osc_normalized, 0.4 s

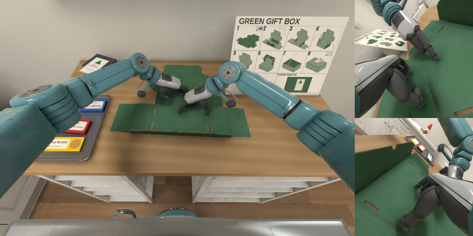R 511 -62 14, 1 2 -100, 8 100 2, 69, tips 15 -12 122, 16 100 125, 6 44 74. L 596 13 13, 12 -11 -99, -14 98 -13, 29, tips 16 -16 107, 16 -77 108, 6 -44 74. Base. Head 0 54. Camera 126 0 511, 58 0 -81, 0 -100 0

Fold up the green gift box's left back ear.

[0.000, 0.000, 0.000, 0.000, 0.000, 0.000, -0.13, 0.000, 0.000, 0.000, 0.000, 0.000, 0.000, 0.000, 0.000, 0.000, 0.004, -0.003, 0.054, 0.000, 0.000, 0.000, 0.32, -0.004, 0.028, 0.025, 0.001, -0.025, 0.024, 0.000, 0.000, 0.000, 0.000, 0.000, 0.000, 0.000, 0.000]
